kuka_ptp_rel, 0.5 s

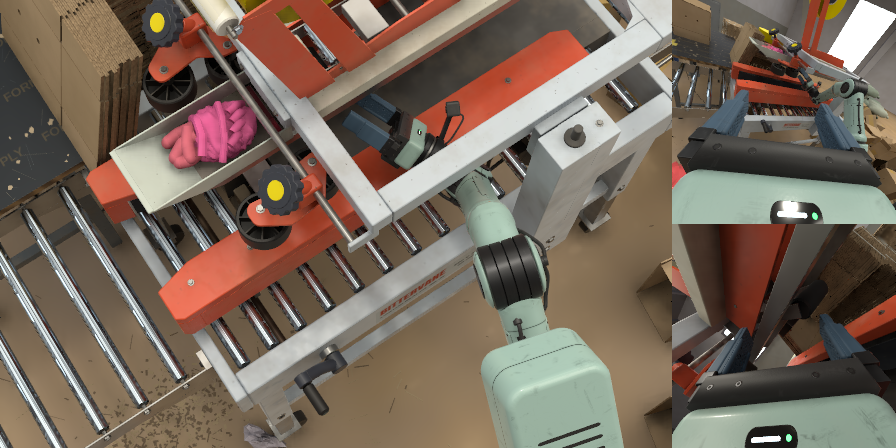R joints 47 18 -17 98 141 85 77, 332 -644 916, 89 -27 36, 3 -76 -65, 94. L joints -20 -26 -15 119 65 62 89, 256 86 1047, 33 -94 -7, -91 -34 22, 94. Torso joints 101. Camera 164 101 2480, 10 -33 -94, -98 -19 -3

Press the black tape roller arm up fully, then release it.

R: PTP_REL {A1 2.36, A2 3.22, A3 0.77, A4 -9.02, A5 3.80, A6 3.66, A7 0.16}
L: PTP_REL {A1 -0.01, A2 0.00, A3 0.06, A4 0.03, A5 0.02, A6 -0.07, A7 0.01}
